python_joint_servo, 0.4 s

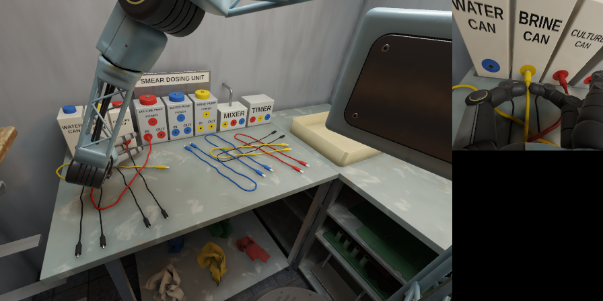R joints -19 97 18 64 45 -66 53, 909 263 843, 87 -32 -37, -29 -95 14, 2, tips 0 -13 158, 30 121 160, 0 12 160, -30 123 159. Torso joints 803. Camera 119 391 1332, 59 -58 -56, -67 -74 7
arm.servo_j([-0.328, 1.686, 0.321, 1.115, 0.787, -1.149, 0.926])
arm.gripper.move(0.002)
arm.move_thumb(0.000, -0.013, 0.158)
arm.move_index(0.030, 0.121, 0.160)
arm.move_middle(0.000, 0.012, 0.160)
arm.move_ring(-0.030, 0.123, 0.159)
torso.move(0.803)

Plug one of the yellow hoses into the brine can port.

arm.servo_j([-0.317, 1.694, 0.318, 1.070, 0.787, -1.116, 0.901])
arm.gripper.move(0.000)
arm.move_thumb(0.000, -0.010, 0.156)
arm.move_index(0.030, 0.118, 0.163)
arm.move_middle(0.000, 0.003, 0.156)
arm.move_ring(-0.030, 0.115, 0.165)
